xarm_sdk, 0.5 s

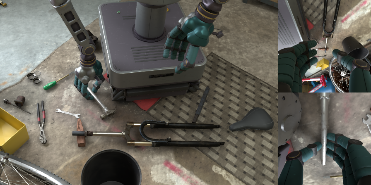R 201 -374 30, 2 1 -100, 45 -89 0, 15, tips 0 -25 231, 37 19 234, 0 18 234, -37 17 234. L 499 -14 514, 0 -29 -96, 100 -6 2, 59, tips 0 45 232, 37 -41 234, 0 -42 235, -37 -41 234. Camera 1372 -421 1402, -62 18 -76, 20 98 7
right.set_servo_cartesian([201.4, -373.9, 29.7, 179.9, -1.0, 26.9])
right.set_gripper_position(62)
right.move_thumb(0.0, -24.9, 231.4)
right.move_index(36.8, 18.9, 234.2)
right.move_middle(0.0, 18.2, 234.2)
right.move_ring(-36.8, 17.5, 234.4)
left.set_servo_cartesian([499.5, -13.8, 513.6, 179.0, 16.9, 86.5])
left.set_gripper_position(248)
left.move_thumb(0.0, 44.7, 231.9)
left.move_index(36.8, -41.1, 234.2)
left.move_middle(0.0, -42.3, 235.0)
left.move_ring(-36.8, -41.4, 234.2)

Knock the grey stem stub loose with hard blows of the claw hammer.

right.set_servo_cartesian([204.9, -375.0, 30.6, 180.0, -0.8, 20.5])
right.set_gripper_position(1)
right.move_thumb(0.0, -7.6, 224.7)
right.move_index(36.9, 9.6, 231.0)
right.move_middle(0.0, 8.7, 231.0)
right.move_ring(-36.9, 7.9, 231.2)
left.move_thumb(0.0, 45.3, 231.8)
left.move_index(36.9, -41.5, 234.0)
left.move_middle(0.0, -42.7, 234.9)
left.move_ring(-36.9, -41.8, 234.1)
